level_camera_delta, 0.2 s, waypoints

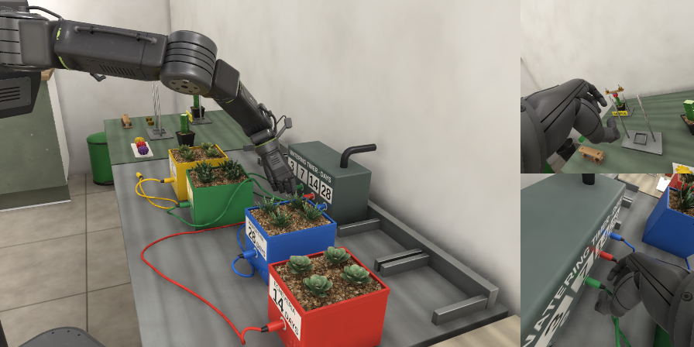R 82 438 956, 27 87 41, 34 31 -89, 12, tips 15 22 91, 14 57 92, 5 36 62, -8 34 54, -18 33 48. L -535 229 1447, 58 78 24, -40 53 -75, 14, tips 14 -20 91, 14 -58 91, 5 -37 63, -8 -34 56, -18 -32 50. Base. Camera 1300, 0 38 92, 100 -1 0

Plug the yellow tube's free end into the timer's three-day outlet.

R492471494500498500499t500500500i500500500m500500500r500500501l500500500 L500500500500500500501t500501500i500499500m500500499r500500500l499500500 B500500500
